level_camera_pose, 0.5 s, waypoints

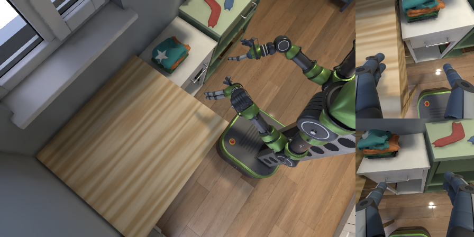R 368 1066 722, -62 62 48, 61 0 79, 120, tips 0 -69 145, 12 68 147, -12 68 147. L 237 1056 479, -53 74 41, 75 18 63, 122, tips 0 70 145, 12 -69 146, -12 -69 146. Base. Camera 1918, 3 96 28, 100 -3 0
R592767430438562548561500579120t500500500i500500500m500500500 L559764370447574541575518563122t500500500i500500500m500500500 B500500500

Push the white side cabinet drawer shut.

done
